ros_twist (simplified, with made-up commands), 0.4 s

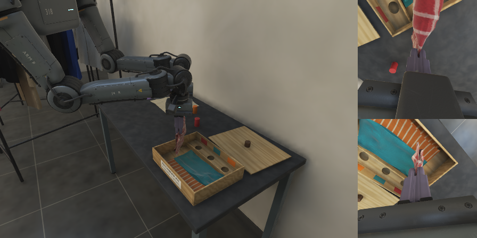R 505 -90 960, 0 0 -100, -100 0 0, 3. L 505 90 960, 0 0 -100, -100 0 0, 2. Base. Camera 557 -805 1402, -6 87 -48, 100 8 1

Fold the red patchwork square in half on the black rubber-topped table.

right_twist: {linear: {x: -0.001, y: 0.001, z: 0.000}, angular: {x: 0.00, y: 0.00, z: -0.01}}
right_gripper: {position: 0.005}
left_twist: {linear: {x: 0.000, y: 0.000, z: 0.000}, angular: {x: 0.00, y: 0.00, z: 0.00}}
left_gripper: {position: 0.003}
cmd_vel: {linear: {x: -0.101, y: -0.052}, angular: {z: 0.545}}
